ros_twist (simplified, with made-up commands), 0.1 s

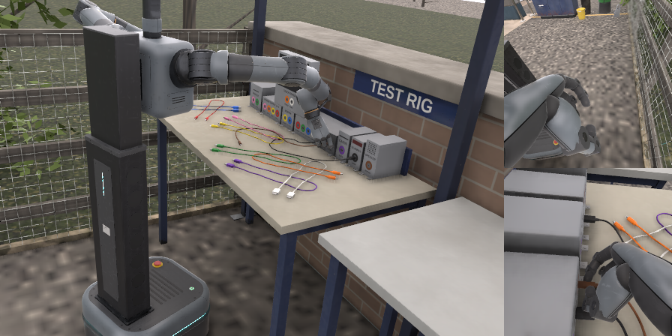R 634 -390 879, 52 -2 -85, -56 -76 -32, 0, tips 14 35 107, 25 55 110, 6 45 64, -13 42 57. L 280 439 989, 5 47 -88, 97 19 15, 19, tips 17 -22 108, 26 -70 109, 6 -44 75, -13 -40 67. Base. Camera -949 -1326 1568, 70 59 -41, 67 -74 7

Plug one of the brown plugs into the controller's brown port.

right_twist: {linear: {x: 0.000, y: 0.000, z: 0.000}, angular: {x: 0.00, y: 0.00, z: 0.00}}
right_gripper: {position: 0.003}
right_thumb: {thumb_x: -0.006, thumb_y: -0.051, thumb_z: 0.012}
right_index: {index_x: 0.000, index_y: 0.062, index_z: 0.011}
right_middle: {middle_x: 0.000, middle_y: 0.027, middle_z: 0.016}
right_ring: {ring_x: 0.000, ring_y: 0.007, ring_z: 0.024}
left_twist: {linear: {x: 0.000, y: 0.000, z: 0.000}, angular: {x: 0.00, y: 0.00, z: 0.00}}
left_gripper: {position: 0.019}
left_thumb: {thumb_x: 0.000, thumb_y: 0.000, thumb_z: 0.000}
left_index: {index_x: 0.000, index_y: 0.000, index_z: 0.000}
left_middle: {middle_x: 0.000, middle_y: 0.000, middle_z: 0.000}
left_ring: {ring_x: 0.000, ring_y: 0.000, ring_z: 0.000}
cmd_vel: {linear: {x: 0.000, y: 0.000}, angular: {z: 0.00}}
